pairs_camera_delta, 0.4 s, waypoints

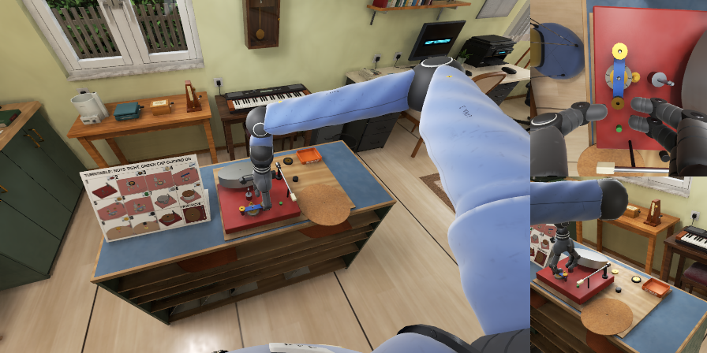R -9 96 877, 1 69 72, -25 -70 67, 32, tips 0 -28 159, 15 27 160, -15 26 160. Base. Head -7 46. Camera 1680, 0 -69 -72

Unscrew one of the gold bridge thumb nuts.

position x=+2 y=+23 z=+23 rotation rx=+0.4 ry=-1.8 rz=+1.6 grip=+1 thumb thumb_x=+0 thumb_y=-1 thumb_z=+0 index index_x=+0 index_y=+0 index_z=+0 middle middle_x=+0 middle_y=+0 middle_z=+0 | base forward=+0 left=+0 turn_left=+0.0
